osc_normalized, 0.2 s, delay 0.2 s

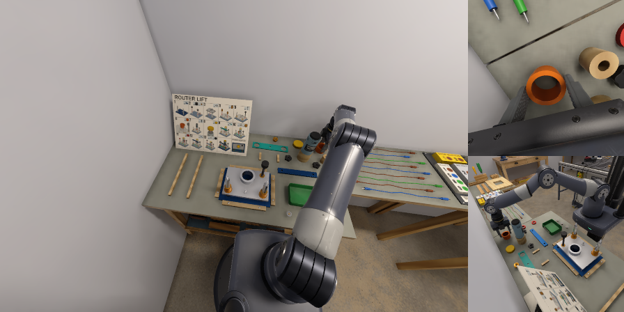R 677 -247 40, 0 0 -100, -99 13 0, 59. Base. Head 9 52. Camera 16 164 707, 61 9 -79, 15 -99 0

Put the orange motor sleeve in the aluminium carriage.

[0.000, -0.001, 0.000, 0.000, 0.000, 0.000, 0.13, 0.000, 0.000, 0.000, 0.000, 0.000]
